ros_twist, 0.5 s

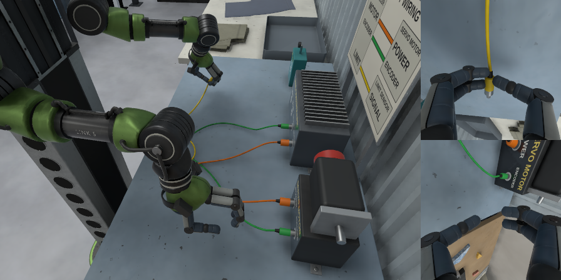R 430 -270 137, 70 -9 -71, 70 25 66, 33, tips 0 -25 130, 12 25 131, -12 25 130. L 270 352 55, 25 9 -96, -89 41 -19, 6, tips 0 11 126, 12 -11 130, -12 -14 130. Base. Camera 460 -523 645, -16 68 -71, 98 19 -4

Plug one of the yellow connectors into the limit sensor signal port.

right_twist: {linear: {x: 0.001, y: 0.001, z: 0.000}, angular: {x: 0.00, y: 0.00, z: 0.00}}
right_gripper: {position: 0.033}
right_thumb: {thumb_x: 0.000, thumb_y: 0.000, thumb_z: 0.000}
right_index: {index_x: 0.000, index_y: 0.000, index_z: 0.000}
right_middle: {middle_x: 0.000, middle_y: 0.000, middle_z: 0.000}
left_twist: {linear: {x: 0.141, y: 0.220, z: 0.021}, angular: {x: 0.16, y: 0.20, z: -0.76}}
left_gripper: {position: 0.000}
left_thumb: {thumb_x: 0.000, thumb_y: 0.000, thumb_z: 0.000}
left_index: {index_x: 0.000, index_y: 0.000, index_z: 0.000}
left_middle: {middle_x: 0.000, middle_y: 0.000, middle_z: 0.000}
cmd_vel: {linear: {x: 0.000, y: 0.000}, angular: {z: 0.000}}
